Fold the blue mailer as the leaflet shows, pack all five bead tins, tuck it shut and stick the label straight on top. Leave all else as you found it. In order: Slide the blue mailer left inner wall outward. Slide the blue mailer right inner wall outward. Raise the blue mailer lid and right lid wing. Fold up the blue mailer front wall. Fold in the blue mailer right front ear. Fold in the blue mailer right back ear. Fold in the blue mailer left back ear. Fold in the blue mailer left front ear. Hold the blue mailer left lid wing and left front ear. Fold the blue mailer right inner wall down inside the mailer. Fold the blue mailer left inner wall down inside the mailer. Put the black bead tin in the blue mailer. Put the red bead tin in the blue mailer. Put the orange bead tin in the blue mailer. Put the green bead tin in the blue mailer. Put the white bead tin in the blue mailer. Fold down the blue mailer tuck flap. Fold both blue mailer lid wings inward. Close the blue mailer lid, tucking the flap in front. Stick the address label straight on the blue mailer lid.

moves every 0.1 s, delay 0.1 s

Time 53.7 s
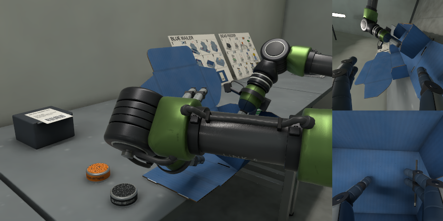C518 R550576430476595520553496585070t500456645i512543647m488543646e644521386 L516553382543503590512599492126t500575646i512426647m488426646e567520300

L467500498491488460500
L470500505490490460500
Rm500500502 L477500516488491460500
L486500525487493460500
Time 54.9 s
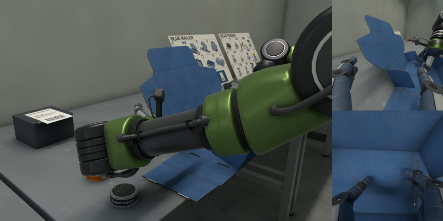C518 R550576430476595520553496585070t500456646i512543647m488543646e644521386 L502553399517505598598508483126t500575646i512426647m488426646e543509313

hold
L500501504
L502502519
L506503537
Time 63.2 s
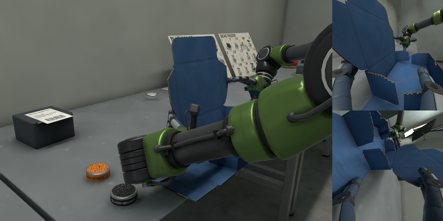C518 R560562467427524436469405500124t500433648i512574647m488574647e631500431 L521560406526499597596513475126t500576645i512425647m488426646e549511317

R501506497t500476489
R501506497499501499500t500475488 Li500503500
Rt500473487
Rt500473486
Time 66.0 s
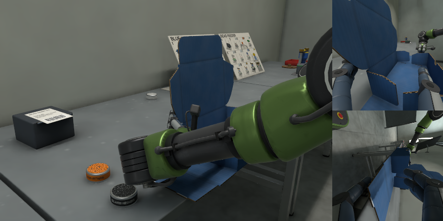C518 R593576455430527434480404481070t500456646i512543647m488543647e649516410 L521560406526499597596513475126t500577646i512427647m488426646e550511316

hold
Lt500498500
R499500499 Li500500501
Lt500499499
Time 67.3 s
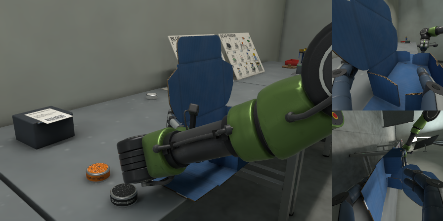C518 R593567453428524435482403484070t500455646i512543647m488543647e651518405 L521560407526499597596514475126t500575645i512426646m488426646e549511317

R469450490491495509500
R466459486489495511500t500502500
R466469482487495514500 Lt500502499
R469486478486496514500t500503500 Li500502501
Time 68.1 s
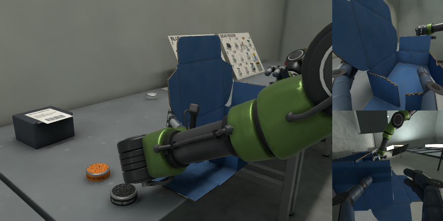C518 R575546442432490427507401507068t500458646i512543647m488543647e646517406 L521560407526499597596514475126t500575645i512426646m488426646e549511317

R494503493 L504500497510499514500
R502510502t500497500 L503501498t500499500
R508519509500500499500t500495500 L502503499507500508500
R508525509503500496500t500493500 Lt500499500
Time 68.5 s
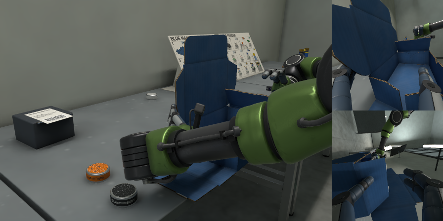C518 R572548439433488427509401509064t500461645i512543647m488543647e645517405 L522558406526496597594525476126t500577645i512426647m488426646e552513315

R503523504508500492500t500491501 Lt500500499
R497517497512500489500t500491501
R495510494515500486500
R494505492516500485500t500497500 Lt500502498
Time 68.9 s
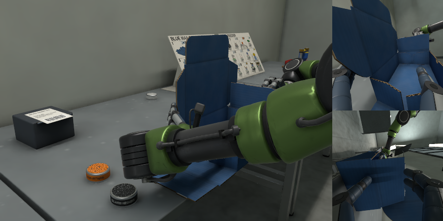C518 R574556441432497427502400502071t500455646i512543647m488543647e645517406 L522558406526495596593526476126t500573646i512426647m488426646e552513315

R494502492516500485500 Lt500503498
R494501492516500485500t500501500 Lt500504498i500501501
R494501493516500485500t500503500 Lt500505498
R494501493517500485500 Lt500506498
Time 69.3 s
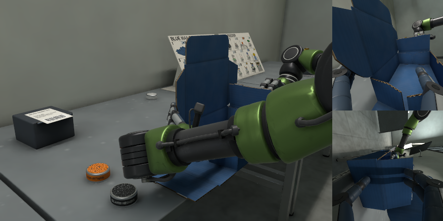C518 R572558439434523429484403483074t500452646i512544647m488543647e646519400 L521558406526495596593526476126t500572646i512426647m488426646e552513315

R493501492517500485500
R493502492517500485500t500501500i500498500
R493503492516500484500t500501500
R494504493516500484500i500498500
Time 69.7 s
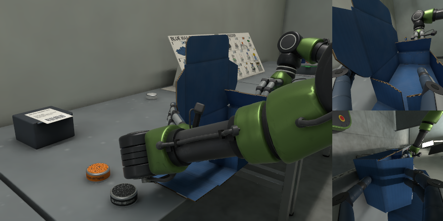C518 R570559437440548436468412465071t500455646i512544647m488543647e646520395 L522558406526495596593526476126t500576645i512425647m488426646e552513315

R494505494516500484500i500498500 Li500502500
R494506494516500485500
R495506494516500485500i500498500 Li500502500
R496504496512500489500
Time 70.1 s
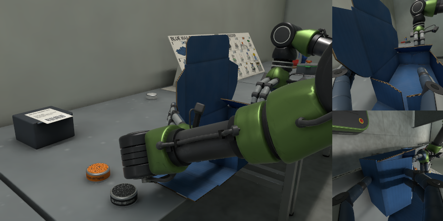C518 R569560435451569447453428450070t500456646i512543646m488543647e644520392 L522558406526495596593526476126t500576645i512427647m488426646e552513315

hold
R499501499
Li500499500
Lt500502499
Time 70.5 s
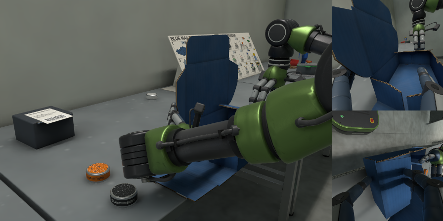C518 R568562434458579455446438442070t500456646i512542646m488543647e643521391 L522558406526495596593526476126t500576645i512427647m488426646e552513315

Rt500503500i500496501m500497500
R499504499503500497500t500505500i500495500m500495500
R498508499507500494500i500495500m500495500
R497512499510500491500t500505500i500495500m500495500
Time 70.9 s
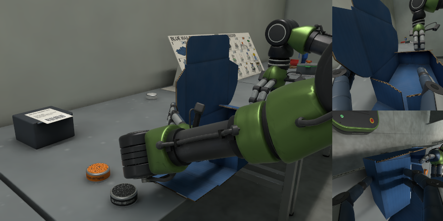C518 R568562434458579455446439442066t500458646i512541647m488541647e643521391 L522558406526495596593526476126t500575645i512426646m488426646e552513315

R498513500511500490500t500505500i500495500m500495500
R498513500510500490500t500505500i500501500m500500501 Li500501501
R499513500510500491500t500505499i500496500m500496500
R500513501508500492500t500503499i500495499m500495499
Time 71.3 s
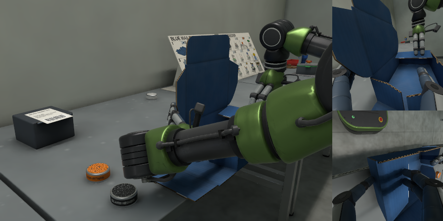C518 R567566434467588464441452436058t500463646i512539647m488539647e641520389 L522558406526495596593526476126t500575645i512425646m488426646e552513315

R500512501507500494500t500502499m500496499 Li500502501
R501511501506500495500i500498500m500498500
R501509501505500495500
R502509502505500495500t500504500i500495500m500495500 Li500502501
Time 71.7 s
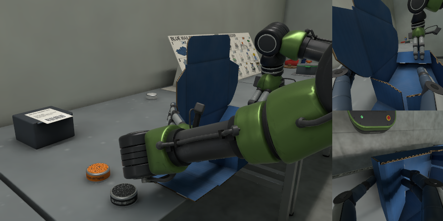C518 R567569435474592472437462432052t500467645i512536646m488536646e640520389 L522558406526495596593526476126t500575645i512425647m488426646e552513315

R501507502505500495500
Rt500504500i500495500m500494500 Li500502500
Rt500503500i500495500m500495500 Lt500502499
Rt500503500i500495500m500495500 Li500502500
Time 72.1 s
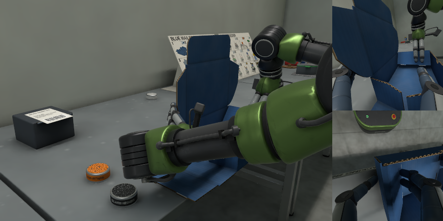C518 R568572435479595477436469430045t500470645i512533646m488533646e640520388 L522558406526495596593526476126t500575645i512426647m488426646e552513315

R500500500500500500500t500503500m500495500 L500500500500500500500
Rt500504500i500495500m500495500
Rt500505499i500495500m500494500
Rt500506499i500494500m500494500 Li500499500
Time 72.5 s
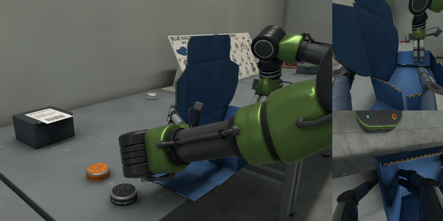C518 R568572435479595477436469430039t500473645i512529646m488530646e640520388 L521558406526497596594523475126t500576645i512428647m488426646e552513315

Rt500507498i500494499m500494499
Rt500509498i500494499m500493499 Lt500499500
Rt500510498i500494499m500493499
Rt500511498i500494499m500493499 Lt500499500
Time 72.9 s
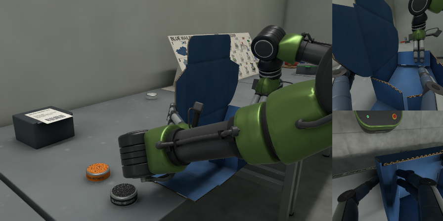C518 R568572435479595477436469430034t500475645i512526646m488526646e640520388 L521558406526496596594524475126t500577645i512426646m488426646e552513315

Rt500511497i500493498m500493498
R500500499t500512496i500493498m500492498 L503502499503500503500
R501501499501500500500t500513496i500493498m500492498 L506504497506500507500t500500501
R501502499502500498500t500513496i500494499m500493498 L507506496507499508500
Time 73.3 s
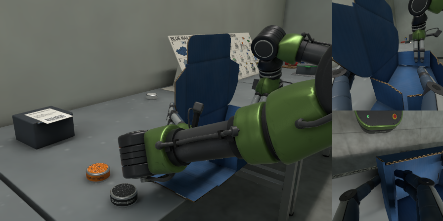C518 R568572435479595477436470430026t500478644i512521645m488522646e640520388 L521558406526495596594525476126t500575645i512425646m488426646e552513315

R501503500503500497500t500513496i500494499m500493498
R500504500504500496500t500513496i500493499m500493498 Lt500502499i500502501
R500504500504500496500t500514495i500493498m500493498
R500504500504500497500t500514495i500493498m500492498 Lt500504497
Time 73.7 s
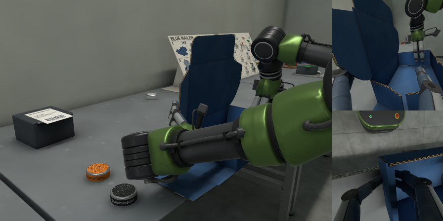C518 R569573436482596481435474429016t500483643i512516645m488517645e640520388 L522557406526493596593530477126t500572647i512426646m488426646e553513314

R500504501503500497500t500514495i500494499 Lt500505497
R500504501503500498500t500514495i500494499m500493499 Lt500506497
R500503501502500498500t500514495i500494499m500493499 Lt500507497
R501503501t500514494i500493498m500493498 Lt500508496
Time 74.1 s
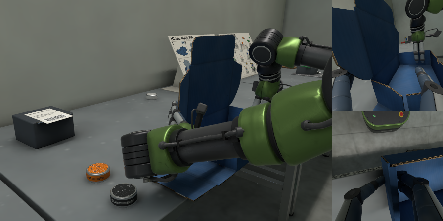C518 R570574437486598485434479428005t500489642i512511644m488511643e639520388 L522557406526494596593529477126t500571647i512426647m488426646e553513314

R501504501500500500500t500514494i500491497m500491497 Lt500508496
R501504501t500514494i500490496m500489496 Lt500508496
R501504501499500501500t500514494i500489496m500488496 Lt500508496
R502503501502499501500t500515494i500488496m500487495 Lt500508496
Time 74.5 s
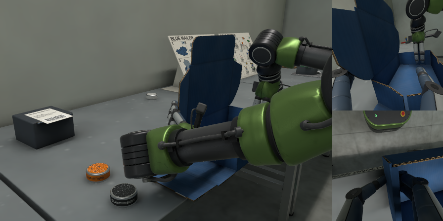C518 R570574437486598486433480428004t500491642i512511644m488512644e639520388 L522557406526493596593529477126t500573646i512427647m488426646e553513314

R502502501506498502500t500515493i500487495m500486494 Lt500509496
R502501500510498503500t500516492i500485494m500484493 Li500500501
R502501500512498504500 Li500499500
R502500500511498503500t500517491i500484493m500483492
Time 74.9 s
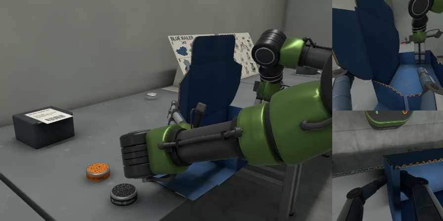C518 R570574437484598491435483426003t500492642i512512645m488512645e641521386 L522557406526493596593529477126t500576645i512426647m488426646e553513314

L505508497i500501500
Rt500518490i500482492m500482492 Lt500505497
Li500501500
R502501502t500519490i500481492m500481491 Li500501500
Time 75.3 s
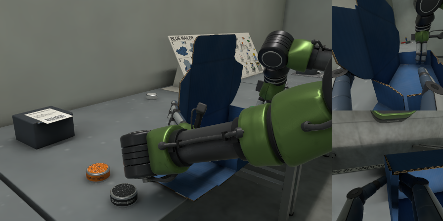C518 R570574437482598499437488423003t500492642i512512644m488512645e645522383 L522557406526494596593529477126t500576645i512426647m488426646e553514314

Lt500505497
hold
hold
hold
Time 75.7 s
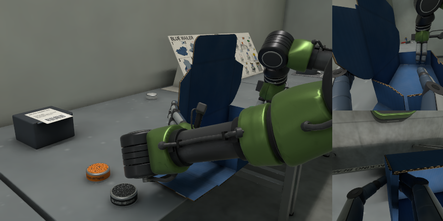C518 R570574437482598499437488423003t500492642i512512644m488512645e645522383 L522557406526494596593529477126t500575645i512426647m488426646e553514314

R502505502501500500500
R502509502502501499500
R502512501503501498500
R502515501
